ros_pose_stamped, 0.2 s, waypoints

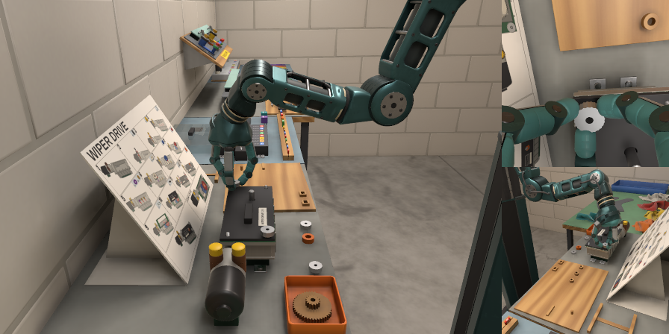R 475 160 958, 0 0 -100, -98 21 0, 19, tips 0 -15 151, 17 10 152, -16 9 152. Base. Camera 124 873 1329, 36 -85 -39, -92 -39 -2
pose: {position: {x: 0.4753, y: 0.1598, z: 0.9576}, orientation: {x: 0.629, y: -0.778, z: -0.001, w: 0.002}}
gripper: {position: 0.0190}
thumb: {thumb_x: 0.0000, thumb_y: -0.0150, thumb_z: 0.1514}
index: {index_x: 0.0175, index_y: 0.0101, index_z: 0.1520}
middle: {middle_x: -0.0158, middle_y: 0.0091, middle_z: 0.1519}
base: {forward: 0.0000, left: 0.0000, turn_left: 0.000}

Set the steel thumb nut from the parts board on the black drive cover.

pose: {position: {x: 0.4753, y: 0.1589, z: 0.9566}, orientation: {x: 0.430, y: -0.903, z: -0.002, w: 0.002}}
gripper: {position: 0.0040}
thumb: {thumb_x: 0.0000, thumb_y: -0.0050, thumb_z: 0.1464}
index: {index_x: 0.0004, index_y: 0.0010, index_z: 0.1431}
middle: {middle_x: 0.0012, middle_y: 0.0031, middle_z: 0.1439}
base: {forward: 0.0001, left: 0.0000, turn_left: -0.001}
